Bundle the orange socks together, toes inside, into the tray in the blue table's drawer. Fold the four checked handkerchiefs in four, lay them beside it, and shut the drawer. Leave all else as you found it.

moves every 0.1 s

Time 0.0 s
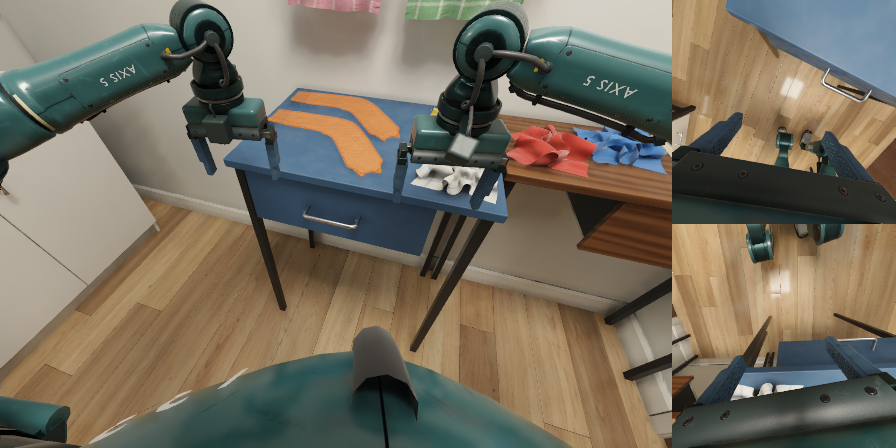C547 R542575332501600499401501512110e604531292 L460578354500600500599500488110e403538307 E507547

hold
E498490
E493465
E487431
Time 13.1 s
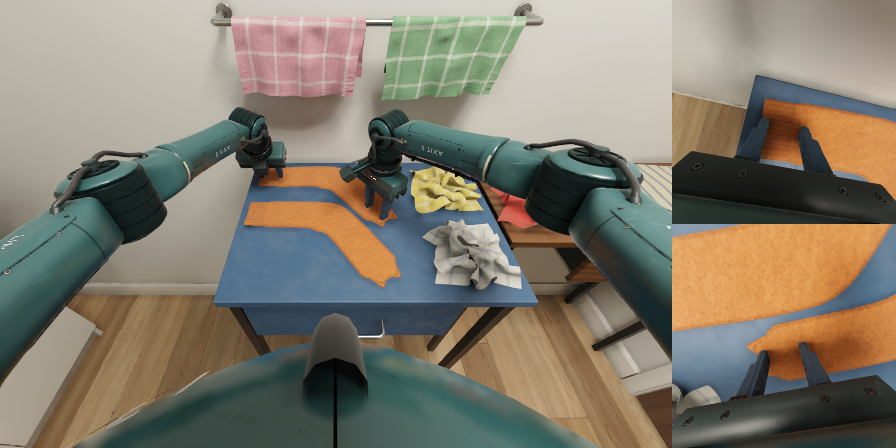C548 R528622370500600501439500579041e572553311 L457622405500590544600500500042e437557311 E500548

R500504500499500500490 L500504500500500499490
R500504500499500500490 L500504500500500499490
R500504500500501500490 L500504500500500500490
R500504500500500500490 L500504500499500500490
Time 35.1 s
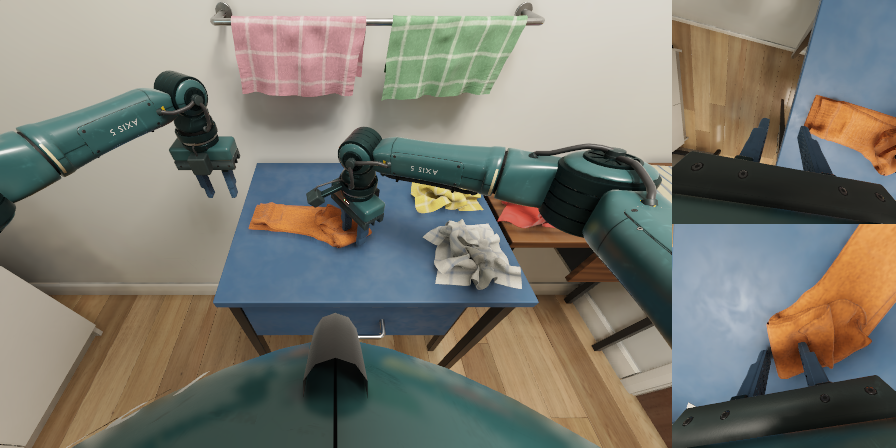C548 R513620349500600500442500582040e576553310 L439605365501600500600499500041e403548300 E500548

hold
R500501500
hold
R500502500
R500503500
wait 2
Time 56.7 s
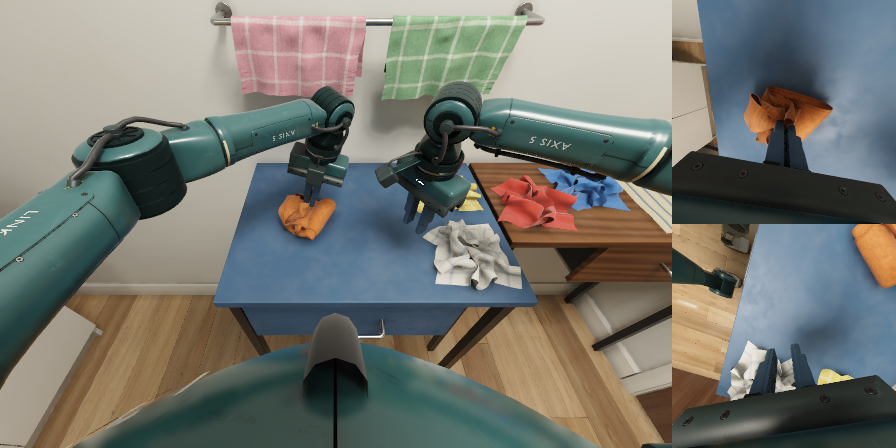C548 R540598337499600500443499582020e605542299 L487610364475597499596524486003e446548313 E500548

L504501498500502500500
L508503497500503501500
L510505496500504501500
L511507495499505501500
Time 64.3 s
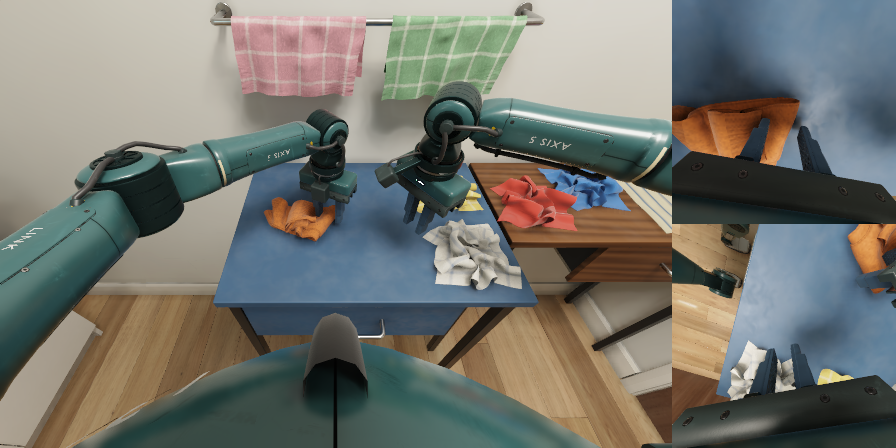C548 R539598337499600500443499582020e605542299 L498620362500600500590500456040e443555312 E500548

L500503500
L500502500
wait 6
L499502500
hold
hold
L500503500
hold
hold
hold
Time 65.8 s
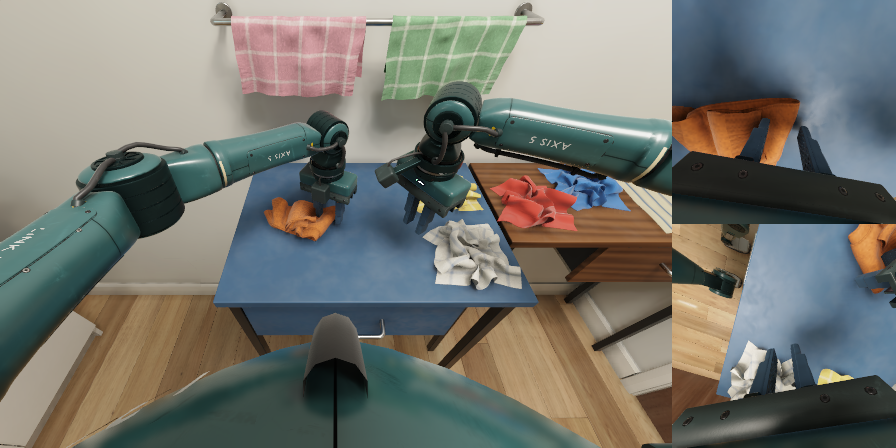C548 R540598337499600500443499582020e605542299 L498620362500600501590500456040e443555312 E500548

L499502500499500500460
hold
L500502500500500499500
hold
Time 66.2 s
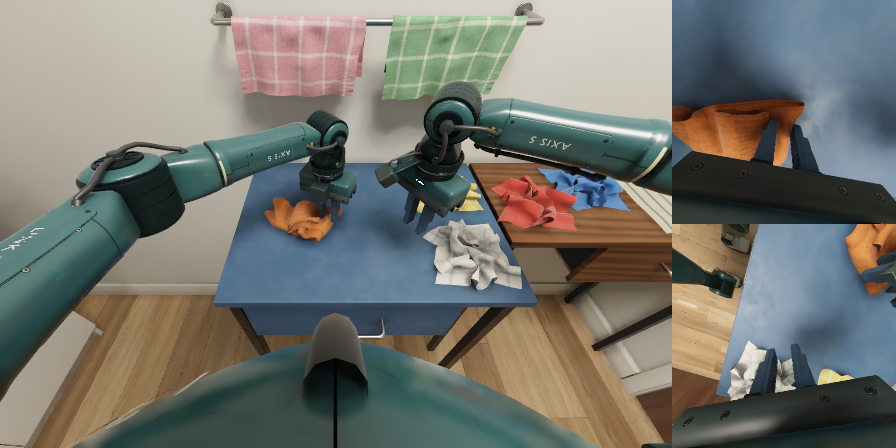C548 R540598337499600500443499582020e605542299 L498620362500600500590500456016e443555312 E500548

hold
hold
hold
L499503500
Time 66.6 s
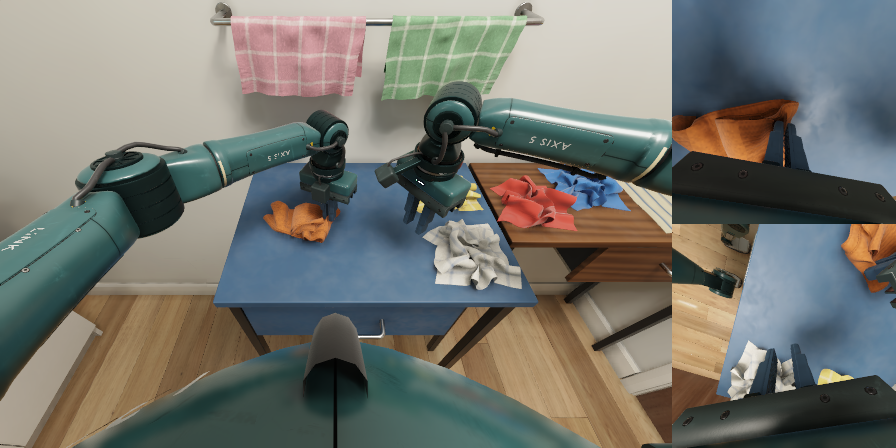C548 R540598337499600500443499582020e605542299 L498620362500600500590500456004e443555312 E500548

hold
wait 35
L499498500
L497496500
L495491500499498501500
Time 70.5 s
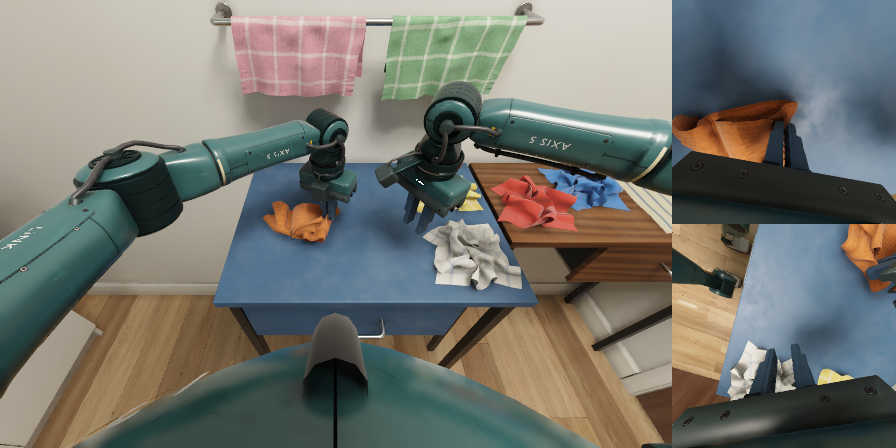C548 R539598337499600500443499582020e605542299 L497619362500600500590500456004e443554312 E500548

L494486500499497501500
L493481500500497500500
L490479500500497499500
L487478500500496498500
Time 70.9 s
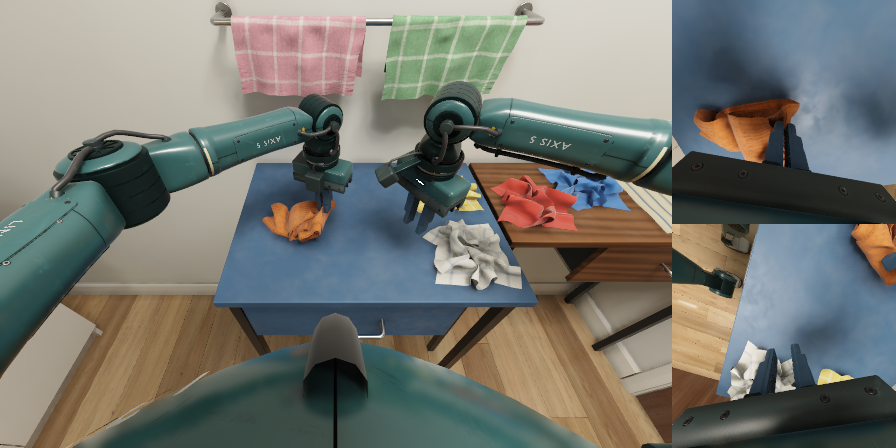C548 R540598337499600500443499582020e605542299 L494612362500600500592500460004e439551312 E500548

L485478500499494496500
L482481501499494494500
L480484501499494493500
L478488501500493492500
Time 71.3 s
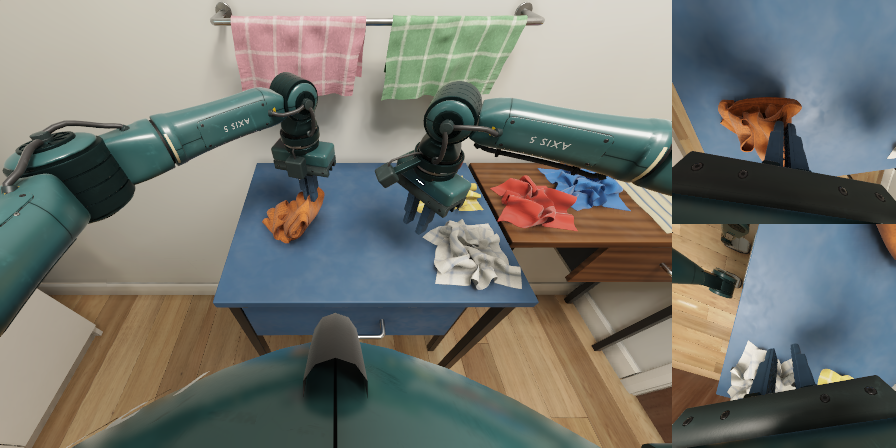C548 R540598337499600500443499582020e605542299 L487604362508600500594493467004e429549311 E500548

L478492500499493491500
L476495501499493490500
L475496501499493490500
L474498500498493490500
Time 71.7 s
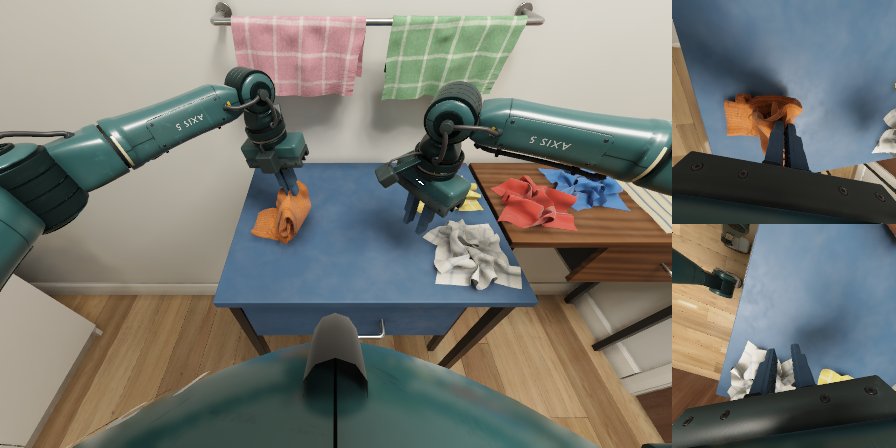C548 R540598337499600500443499582020e605542299 L477601363521598500595480477004e416550307 E500548

L475500500498494489500
L475504500498494489500
L476509500498495489500
L478512500498495490500
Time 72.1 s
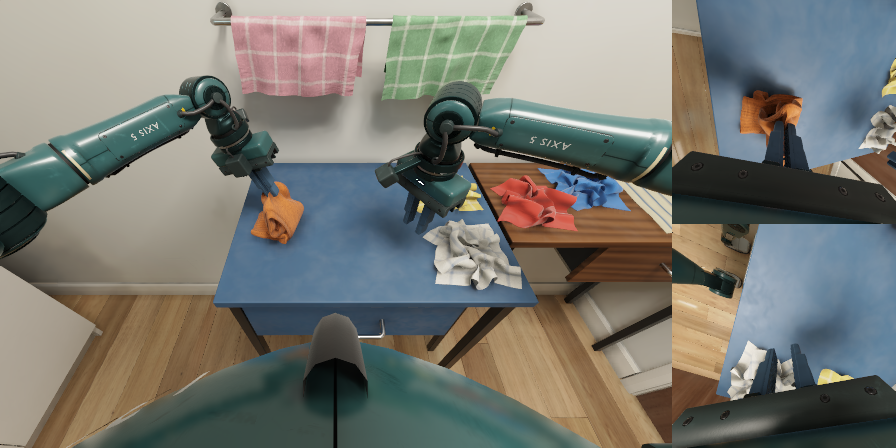C548 R540598337499600500443499582020e605542299 L467602363536593500592464486004e405554301 E500548

L479515500498496491500
L482517500498496491500
L484518500499497492500
L488517501499498493500
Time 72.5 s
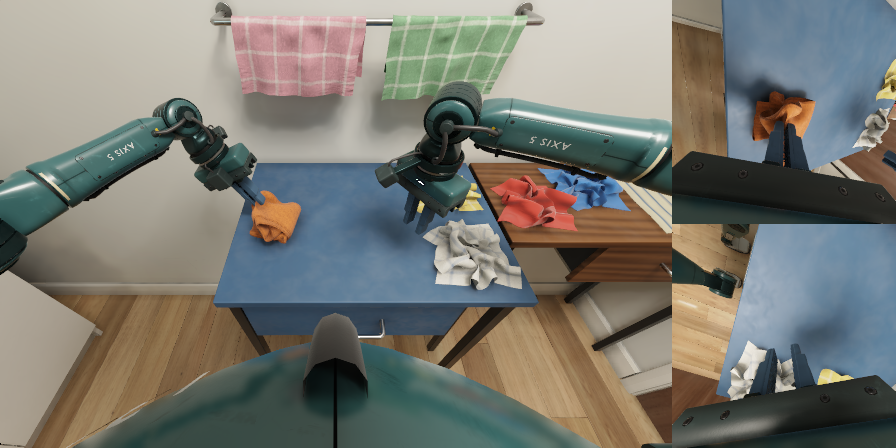C548 R540598337499600500443499582020e605542299 L459609363547588500588453492004e400559295 E500548

L491516500499499495500
L494513500500499496500
L496510500500499498500
hold
